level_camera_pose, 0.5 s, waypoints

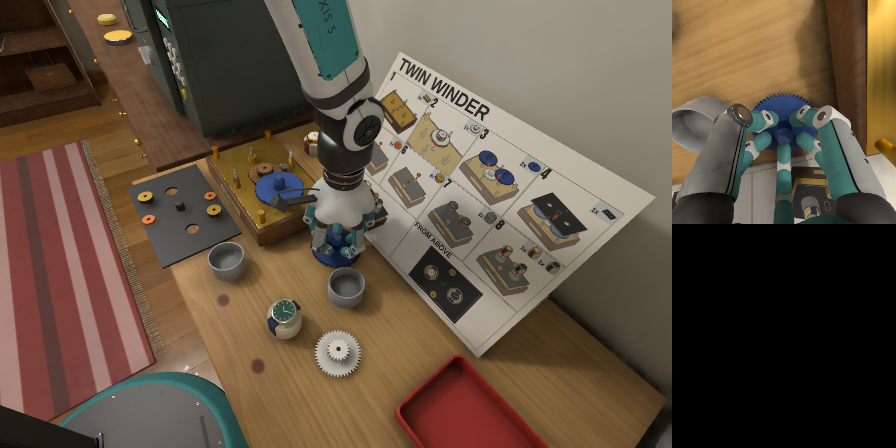R 29 481 378, 0 100 0, 61 0 79, 33, tips 0 -25 146, 23 -7 146, 14 19 146, -14 19 146, -24 -7 147. Camera 505, 4 76 65, 100 -5 0
R507620344500600500561500579033t500500500i500500500m500500500r500500500l500500500

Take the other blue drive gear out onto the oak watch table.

R507615344500600500561500579036t500499500i501500500m501501500r499501500l500499500
